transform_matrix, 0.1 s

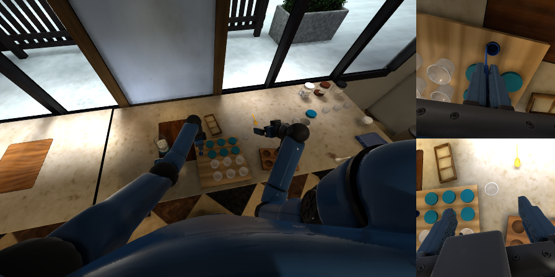R 502 -384 294, 67 6 -74, 8 -100 0, 94. L 556 -50 109, -11 -10 -99, 99 2 -11, 8. Base. Head -10 57. Camera 99 -13 922, 53 -10 -84, -18 -98 0
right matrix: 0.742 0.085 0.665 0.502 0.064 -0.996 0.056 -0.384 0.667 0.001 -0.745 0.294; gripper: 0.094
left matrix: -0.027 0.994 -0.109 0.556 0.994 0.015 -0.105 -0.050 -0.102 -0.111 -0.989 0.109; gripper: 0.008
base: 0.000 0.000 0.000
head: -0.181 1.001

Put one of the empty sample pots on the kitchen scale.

right matrix: 0.745 0.093 0.661 0.501 0.072 -0.996 0.059 -0.381 0.663 0.004 -0.748 0.292
left matrix: -0.026 0.994 -0.107 0.556 0.994 0.015 -0.105 -0.050 -0.103 -0.109 -0.989 0.113; gripper: 0.000
head: -0.181 1.000
